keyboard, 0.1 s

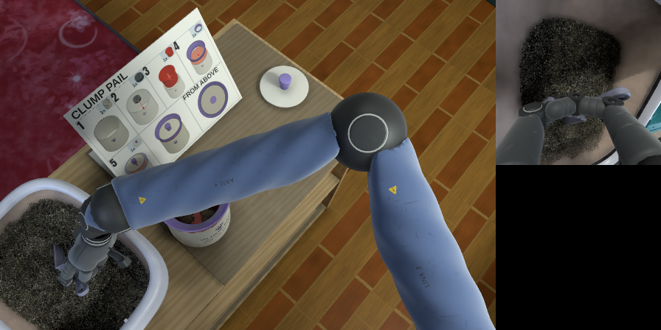R -364 1066 201, -35 91 -23, -46 -37 -81, 0, tips 0 -1 163, 15 -25 119, -15 33 179. Base. Camera 1173, 0 92 40, 100 0 0

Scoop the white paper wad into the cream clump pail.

> a7 f6 w5 i2 q2 j2
